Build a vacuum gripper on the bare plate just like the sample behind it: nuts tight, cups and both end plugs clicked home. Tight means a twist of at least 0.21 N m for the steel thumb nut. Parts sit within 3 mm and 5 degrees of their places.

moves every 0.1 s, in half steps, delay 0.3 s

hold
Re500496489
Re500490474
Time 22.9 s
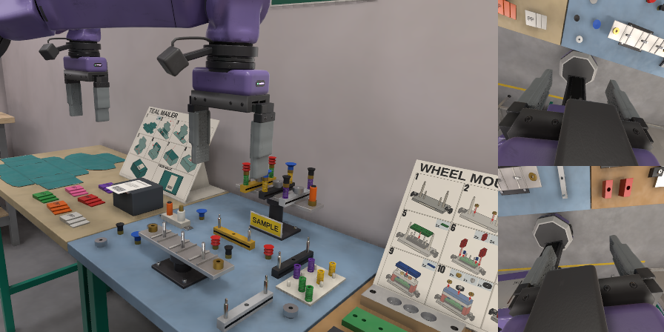C515 R495535379500600500580500440094e412491375 L412535469500600500580500440094e331495450

Re500484463
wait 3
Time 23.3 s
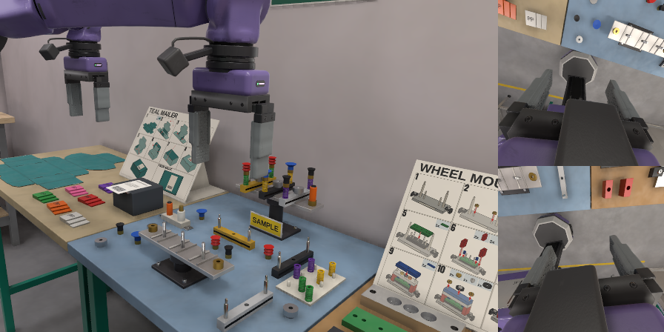C515 R495535379500600500580500440094e412489372 L412535469500600500580500440094e332495450

hold
B502500499
B510500495
B524500488
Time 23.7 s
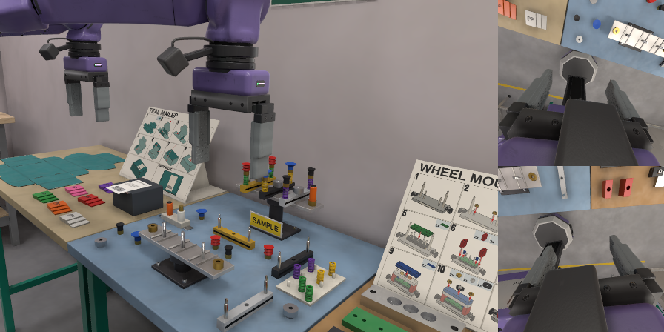C515 R495536379500600500580500440094e412489370 L412535469500600500580500440094e332495450

B540499482
B551499476
R510506509 L510506509 B557499474
B559499473
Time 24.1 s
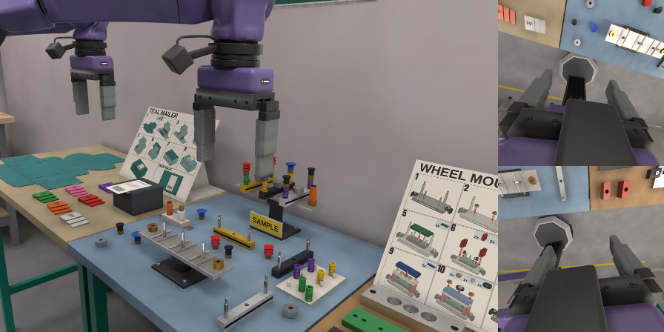C515 R500535380501600500578500438094e418489376 L420534473501600501578500438094e340495458

R498498494 B555499474
B547499477
B535499484
R495498498 B520500491
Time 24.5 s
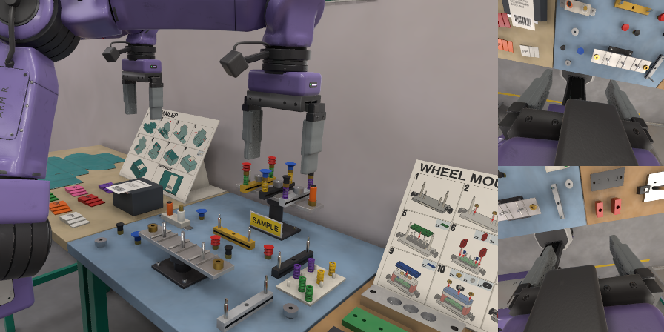C515 R517536389500600500573500432094e433489389 L444535488500600500573500432094e362495477

hold
hold
hold
hold
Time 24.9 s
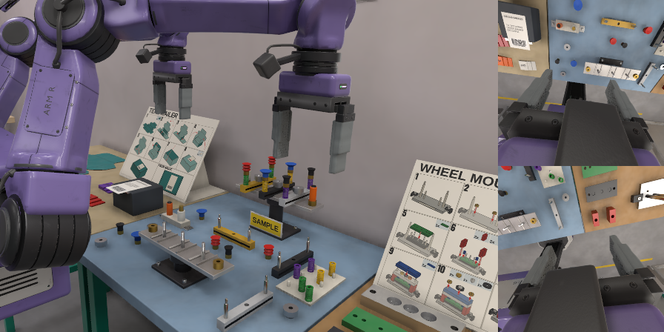C515 R524536391500600500571500430094e440489394 L455536492500600500571500430094e371495484

hold
L510490503500504500460
L513480499500508500460
L526492494500520500460
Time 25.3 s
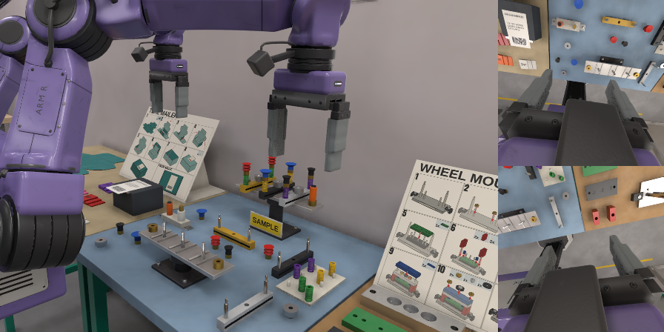C515 R523536391500600500571500430094e440489394 L453535492500600500571500430094e371495484

L543518494500530500480
L556544495500538500500
L559558496500540500500
L554564496500542500500
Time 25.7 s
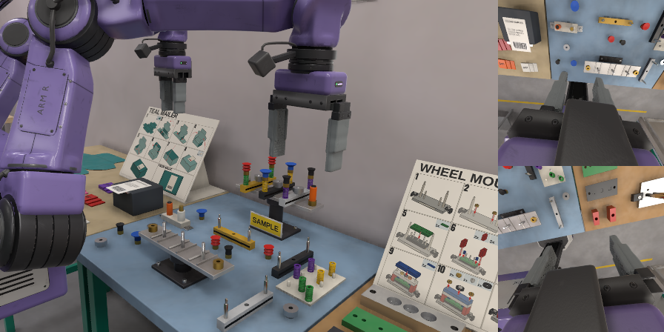C515 R523535391500600500571500430094e440489394 L457534491500600500563500423034e376497484

L550564495500544500500
L549564493499544498500
L549568493499544498500
L547570494499542498500e539544512
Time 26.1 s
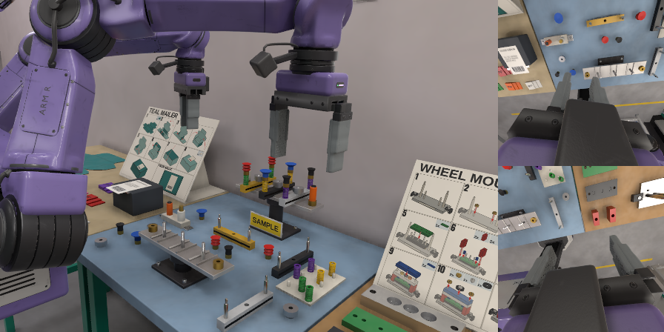C515 R523536391500600500571500430094e440489394 L468545490499600500541500409034e385503485

L545570495502542499500e541548512
L543570496502544499500e540548508
L543570496499544498500
L543570496499544498500
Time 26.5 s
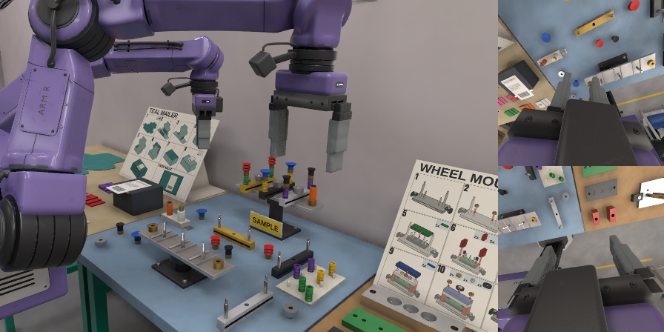C515 R523536391500600500571500430094e440489394 L476557489499600499515500401034e393512487

L542572496499542498500
L540574497502542499500
L538574498502544499500
L537574496502544499500
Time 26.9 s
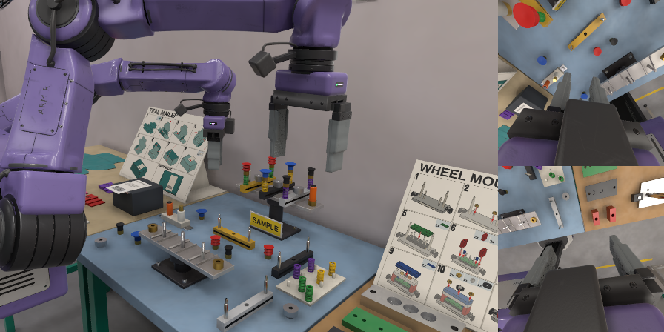C515 R523536391500600500571500430094e440489394 L484570489499600499488499401034e401521487

L535574495499544498500
L531576496499542498500
L527576498499542498500
L523572499502542499500
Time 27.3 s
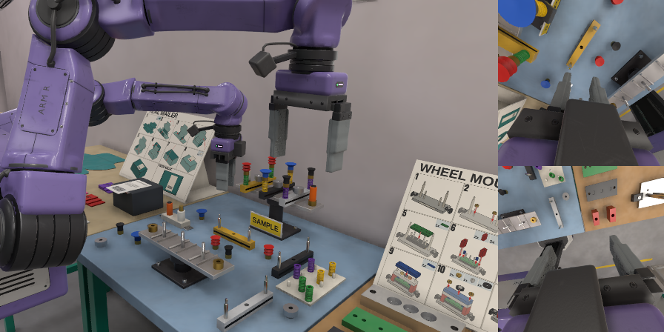C515 R523536391500600500571500430094e440489394 L491583488499600500461499408034e407531484

L517564500502538499500
L511552500502528499500
L506540498499518498500
L503522501
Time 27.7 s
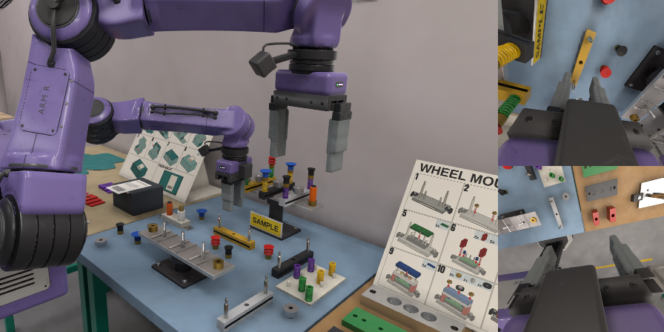C515 R523536391500600500571500430094e440489394 L495596488499600500439499421034e412541482

hold
hold
L500500500
hold
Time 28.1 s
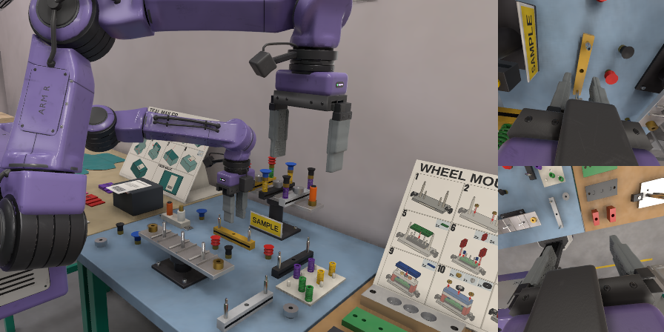C515 R523536391500600500571500430094e440489394 L496602488500600499433499426034e412543482

L499502498
L497506499502500499500
L497514497
L497530497
L499544498
L500552500e501528508
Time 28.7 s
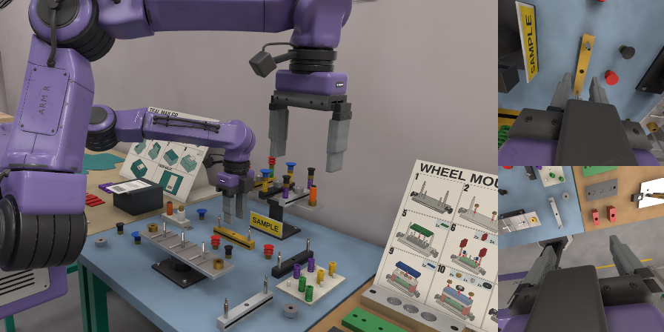C515 R523536391500600500571500430094e440489394 L495603487500600500433500426034e412543482

L500548500
L500540500
L500532500
L500520500
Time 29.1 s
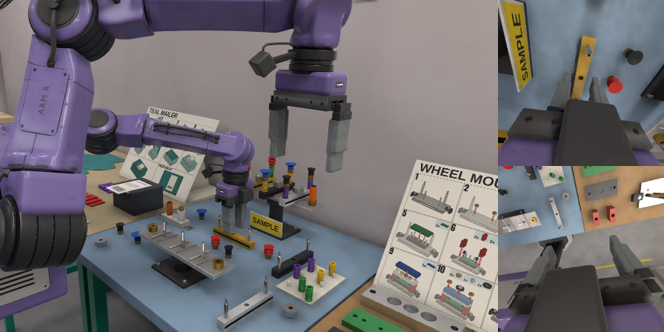C515 R523536391500600500571500430094e440489394 L495611487500600500433500426034e412546484

L500510500
L500502500
hold
hold
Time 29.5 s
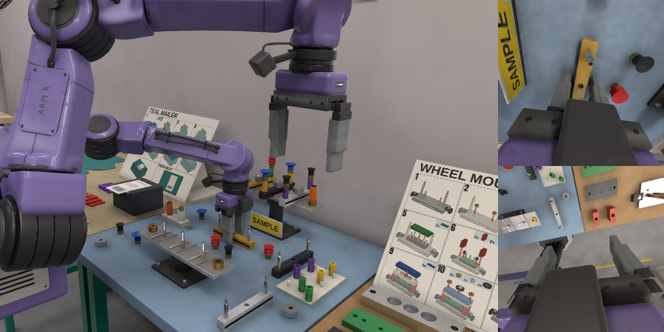C515 R523536391500600500571500430094e440489394 L495616487500600500433500426034e412549484

L500498500500500500466
hold
hold
hold
L497496499500498500500
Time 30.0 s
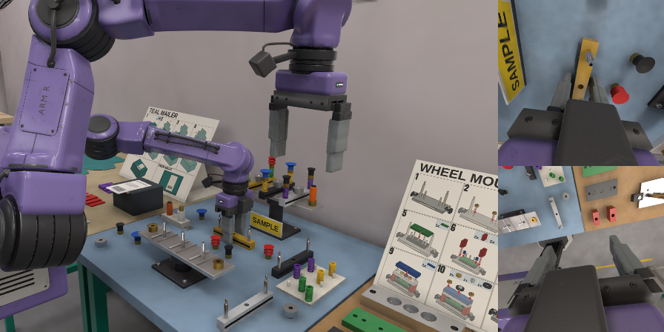C515 R523536391500600500571500430094e440489394 L495616487500600500433500426019e412549484

L495478498500490500500
L489454494500478500500
L473430481500454500500
L452418465500432500500
L431416452500418500500
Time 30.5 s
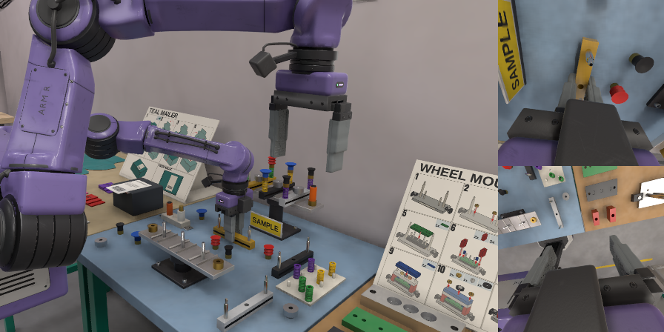C515 R523536391500600500571500430094e440489394 L495614487500600500436500423019e411546485

L418420446498414501500e438384516
L412428442498412501500e435390504
L409436439496410501500
L408444436499410503500
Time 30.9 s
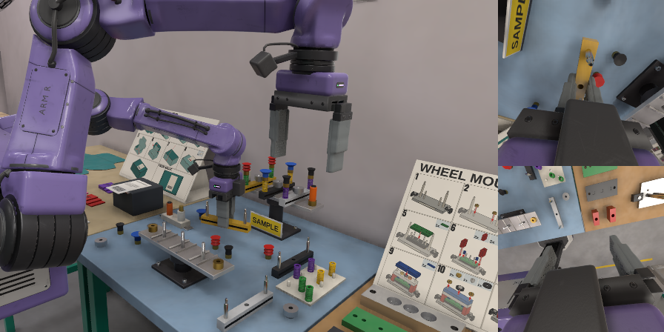C515 R523536391500600500571500430094e440489394 L487600481501600501472501404019e402526489

L405452435499412503500
L404466433499412503500
L409484439498414501500e437430454
L433508456498430501500
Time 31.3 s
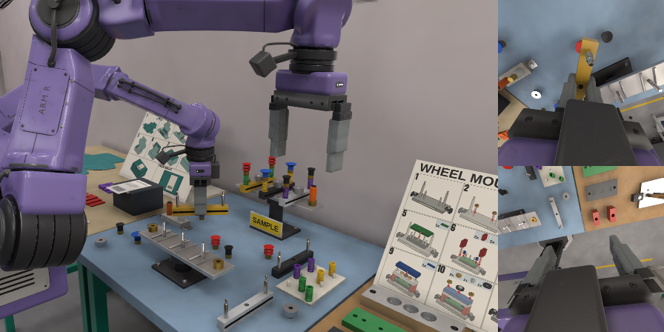C515 R523536391500600500571500430094e440489394 L471589470501600501526501403019e390507485

L460526475498452501500
L483526490498474501500
hold
hold
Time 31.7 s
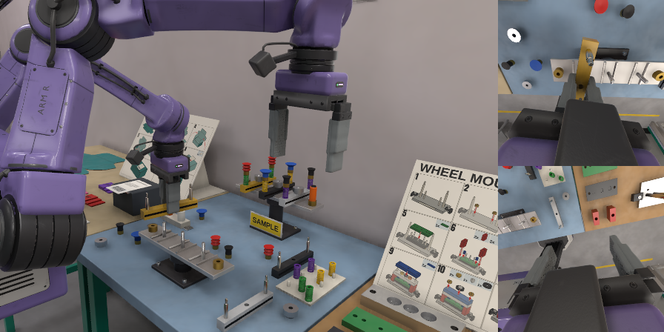C515 R523535391500600500571500430094e440489394 L456587460501600501568500427019e382497477

hold
hold
hold
L501504502
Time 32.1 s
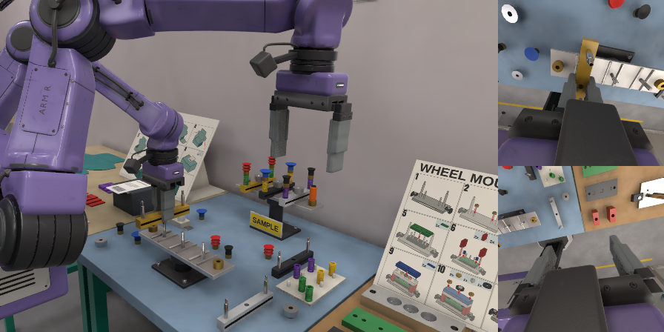C515 R523536391500600500571500430094e440489394 L455589459500600500573500432019e382497477

L501506502
L501510502
L500510500
L500514500
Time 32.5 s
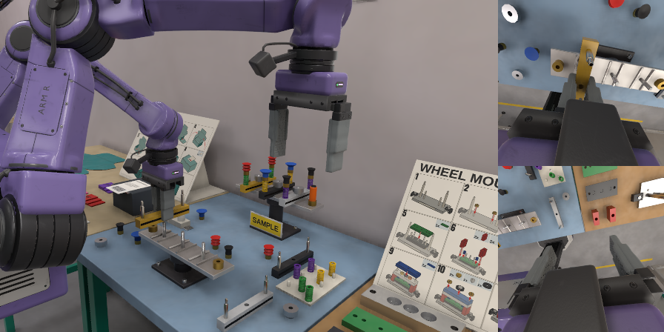C515 R523536391500600500571500430094e440489394 L455590459500600500573500432019e382497477

L500514500
hold
hold
hold
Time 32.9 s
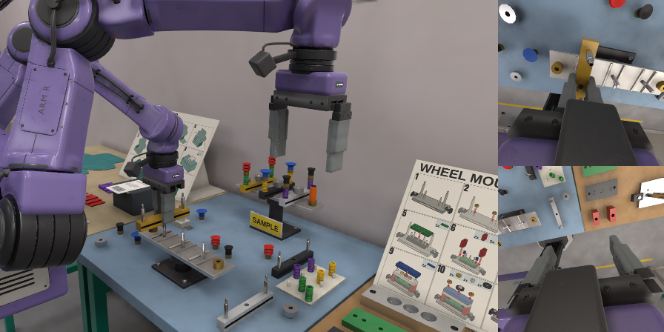C515 R523536391500600500571500430094e440489394 L455592459500600500573500432019e383498477

L497514499
L500526500
L500534500
L500532500
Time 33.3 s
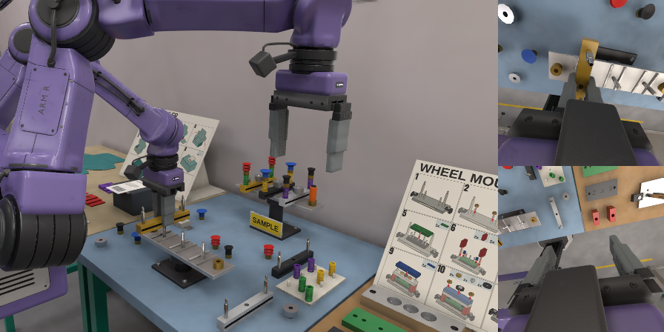C515 R523536391500600500571500430094e440489394 L455593459501600500573500432019e383498477

L498526501
L497520499
L498512501
L500506500
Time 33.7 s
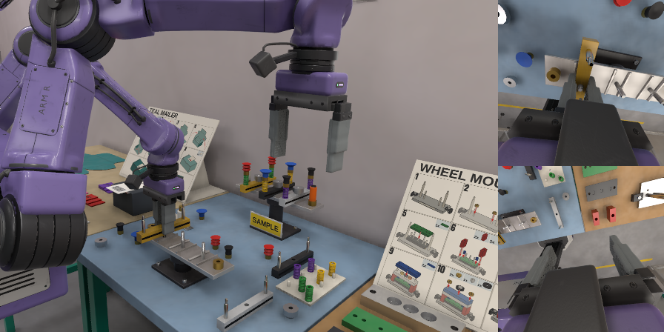C515 R523536391500600500571500430094e440489394 L455599459500600500573500432019e386500476

hold
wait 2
Re501508514
Re504514531
Re505516535
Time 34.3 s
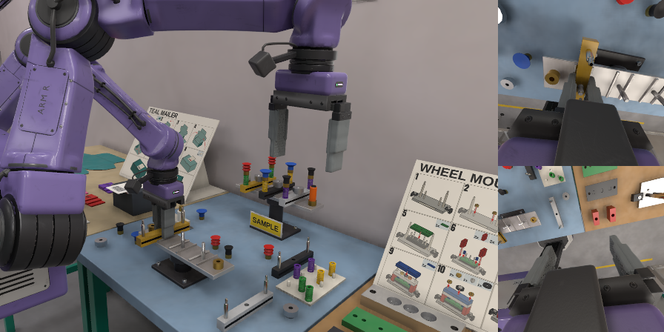C515 R523536391500600500571500430094e440489394 L455601459500600500573500432019e387500476

hold
hold
hold
L500502500e503506512
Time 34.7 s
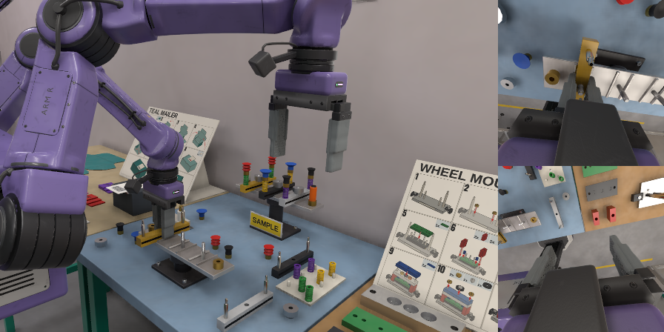C515 R523535391500600500571500430094e440491399 L455601459500600500573500432019e387500476

Le504518542
Le505536571
L500502500500500500500e505552588
Le507566592
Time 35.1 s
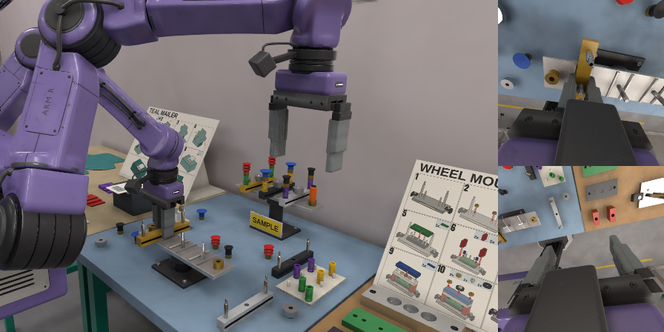C515 R523536391500600500571500430094e440491399 L455601459500600500573500432019e387501479

Le508576590
Le507584583
Le509592576
Le510600567
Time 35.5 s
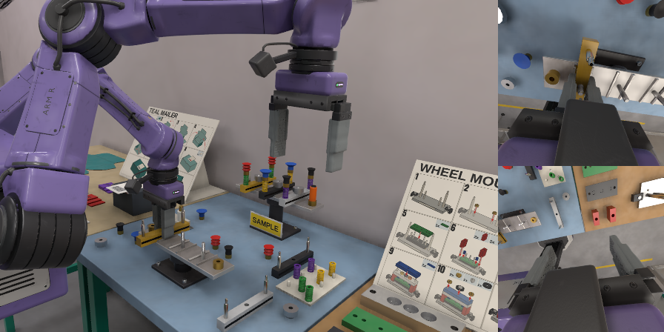C515 R523536391500600500571500430094e440491399 L455601459500600500573500432019e387512495

Le510606558
Le510610548
Le509596533
hold
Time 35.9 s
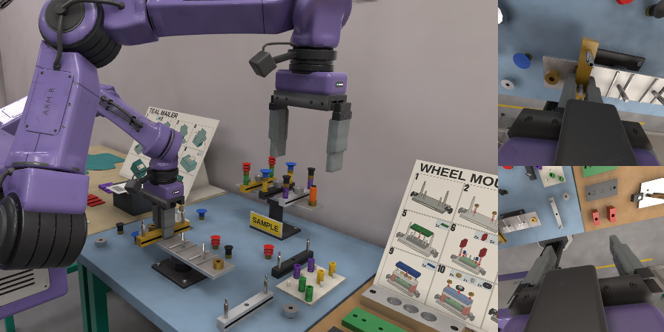C515 R523536391500600500571500430094e440491399 L455601459500600500573500432019e389528507

hold
hold
hold
hold
